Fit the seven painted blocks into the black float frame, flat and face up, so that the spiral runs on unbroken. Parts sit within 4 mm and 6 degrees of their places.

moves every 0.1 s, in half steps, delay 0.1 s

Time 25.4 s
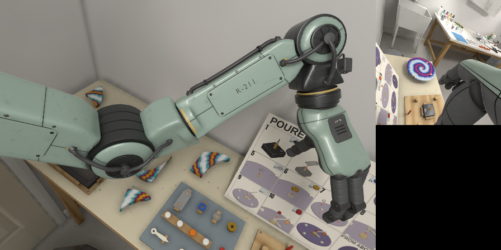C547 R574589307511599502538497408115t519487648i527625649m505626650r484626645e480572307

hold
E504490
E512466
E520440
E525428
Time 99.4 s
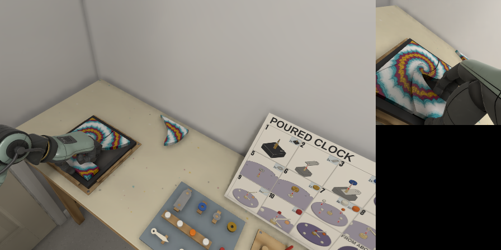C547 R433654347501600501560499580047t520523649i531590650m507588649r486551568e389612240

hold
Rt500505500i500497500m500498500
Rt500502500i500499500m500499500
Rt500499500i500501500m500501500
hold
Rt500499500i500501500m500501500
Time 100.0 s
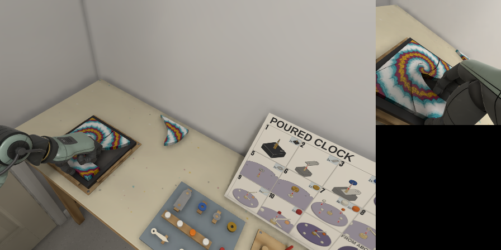C547 R433654347501600501560499580049t519522649i531591651m507589650r486551568e389612240

Rt500499500m500501500
Rt500496500i500503500m500503500
Rt500492500i500507500m500507500r500499503
Rt500491500r500499506
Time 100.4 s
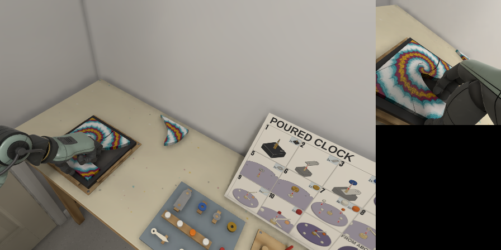C547 R433654347501600501560499580053t519520649i531593651m508592650r486551568e389612240

Rt500495500i500503499m500504500r500499506
Rt500499500r500499506
Rt500501500m501501500r500498505
Rr500499504
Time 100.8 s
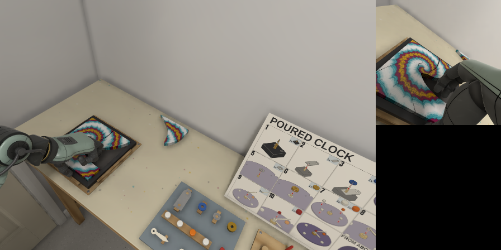C547 R433654347501600501560499580065t519513649i531597650m508597650r487549576e389612240

Rt500501500
hold
Rr500500501
hold
R500498500t500499500i500502500m500502500
R501482502t500495500i500505500m500506500
R508464504500502500500t500492500i500508500m500509500
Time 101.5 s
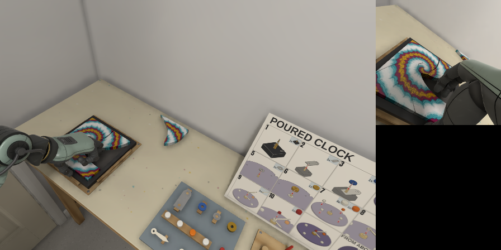C547 R433654347501600501560499580066t519514649i531599650m509598650r487549580e389612240

R533466518501510502500t500491500i500509500m500509500
R561476533502518503500
R579486542502522503500
R588492548502524503500
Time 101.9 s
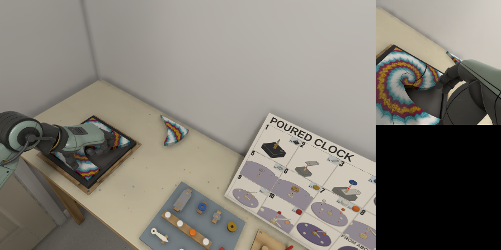C547 R443647352499600503568499574085t519504649i531608650m509608650r487549580e392612247

R588492548504526502500t500499500
R587488546504526502500
R588486548506524501500
R588484548506524501500
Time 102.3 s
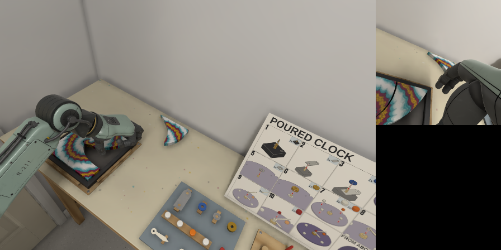C547 R462645363497600505581499559086t519503649i531608650m509609650r487549580e401609263

R588482548506524501500
R587480546506524501500
R587482546506526501500
R585482547504526499500
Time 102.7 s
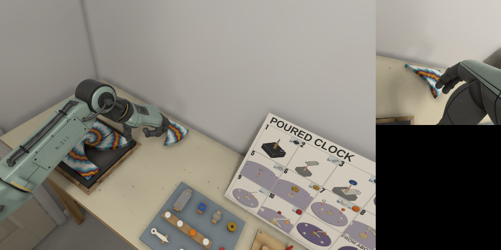C547 R482641373496599510590499543086t519503649i531608650m509609650r487549580e412602277

R581484545504524499500
R577488543504522499500
R568492537504518499500
R557494531504516499500
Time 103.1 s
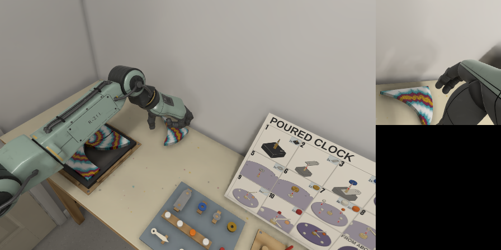C547 R500638383497599513596499527086t519503649i531608650m509609650r487549580e424591291

R544496523504514499500
R532498517503510498500
R514500510
R502500503
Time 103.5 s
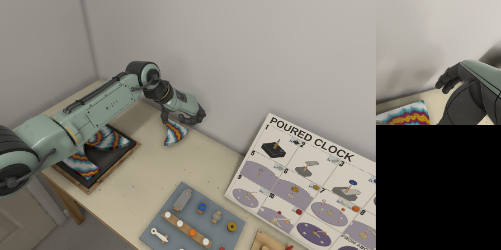C547 R509638388498599515598499518086t519503649i531608650m509609650r487549580e431581299

hold
hold
R500504500
R500518500e500518500
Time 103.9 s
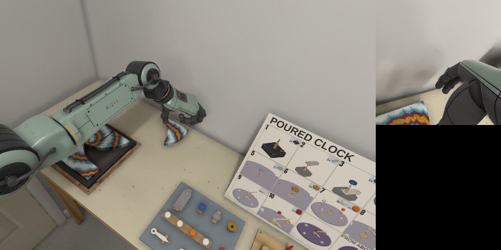C547 R509638388499599515598498518086t519503649i531608650m509609650r487549580e431581299

R500534500e500536500
R500546500e500544500
R501544502e500542500
R500536500e500542500
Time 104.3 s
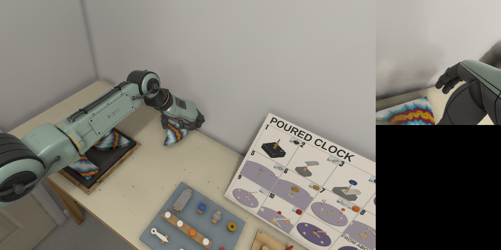C547 R509646388499599515598498518086t519503649i531608650m509609650r487549580e431587299

R499522498e500532500
hold
hold
hold
